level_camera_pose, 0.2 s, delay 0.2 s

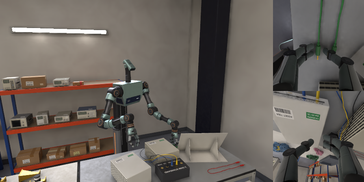R -31 710 1252, 20 91 -35, 70 12 71, 24, tips 0 -21 145, 12 20 146, -12 20 146. L 391 923 1625, 0 100 0, 41 0 -91, 24, tips 0 21 145, 12 -20 146, -12 -20 146. Base. Camera 939, 0 19 98, 100 2 0
R492678563520591465570512571024t500500500i500500500m500500500 L598731656500600500541500409024t500500500i500500500m500500500 B500500500

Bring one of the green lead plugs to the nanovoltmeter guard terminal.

L597731656500600500541500409010t500492501i500507500m500507500
